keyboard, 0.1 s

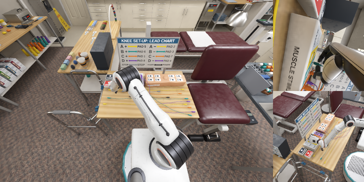R -65 775 759, 78 39 48, -51 -5 86, 5, tips 24 48 154, 25 86 157, 9 62 105, -14 57 94, -30 55 84. Base. Head 0 54. Camera 864, 0 81 58, 100 0 0

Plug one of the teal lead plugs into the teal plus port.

> r5 x1
